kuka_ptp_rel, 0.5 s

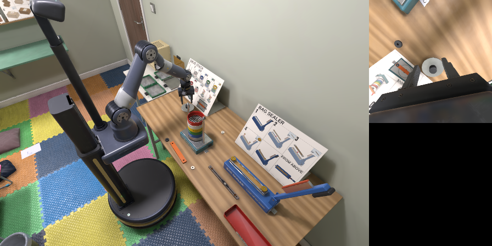R joints -5 47 84 -1 49 120, 540 38 133, 0 -1 -100, -91 42 0, 58. Torso joints 535. Base. Camera -30 -898 1051, 34 60 -72, 83 -55 -6

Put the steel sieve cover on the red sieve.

PTP_REL {A1 -5.50, A2 11.46, A3 -10.67, A4 -0.01, A5 -0.76, A6 5.51}
